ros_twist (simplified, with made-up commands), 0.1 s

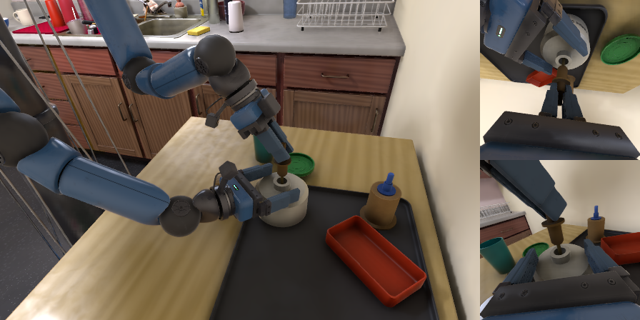R 647 91 91, 55 83 -10, 84 -55 0, 90. L 650 97 168, 59 4 -80, -6 100 0, 14. Base. Camera 820 -355 512, -41 69 -60, 88 47 -6

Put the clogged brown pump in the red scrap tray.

right_twist: {linear: {x: 0.006, y: -0.008, z: 0.030}, angular: {x: 0.00, y: 0.00, z: 0.00}}
right_gripper: {position: 0.090}
left_twist: {linear: {x: 0.015, y: -0.003, z: 0.126}, angular: {x: -0.19, y: -0.01, z: 0.17}}
left_gripper: {position: 0.007}
cmd_vel: {linear: {x: 0.000, y: 0.000}, angular: {z: 0.00}}
